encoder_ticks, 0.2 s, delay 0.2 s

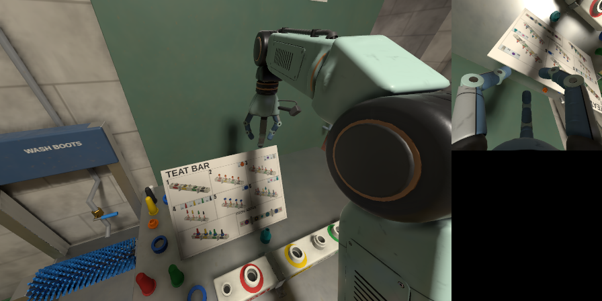R joints 12 6 67 2 96 -102, 445 -88 320, -1 -1 -100, 0 100 -1, 52, tips 0 -38 147, 28 16 147, -27 16 147. Torso joints 127. Base. Camera 71 179 574, 77 -29 -56, -36 -93 0
2190,2114,2805,2068,3142,888,52,0,-38,147,28,16,147,-27,16,147,127,0,0,2048

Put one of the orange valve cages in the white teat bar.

2063,2227,2651,2047,3179,1010,30,0,-23,144,16,9,143,-16,9,143,127,0,0,2048
